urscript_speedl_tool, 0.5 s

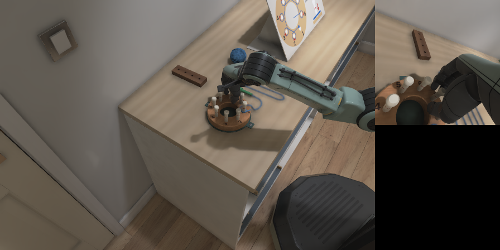R 96 684 661, -1 100 6, -20 -6 98, 27, tips 20 33 148, 32 79 150, 8 80 150, -13 50 75. Base. Camera 1539, -7 79 61, 100 9 0

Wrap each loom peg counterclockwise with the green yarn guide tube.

speedl(in_tool([0.000, 0.001, -0.022, 0.00, 0.00, 0.00]), a=5)
rq_move(156)
set_thumb([0.000, 0.000, 0.000])
set_index([-0.004, 0.006, 0.000])
set_middle([0.000, 0.001, 0.000])
set_ring([0.000, -0.002, 0.003])
set_base([0.000, 0.000, 0.000])
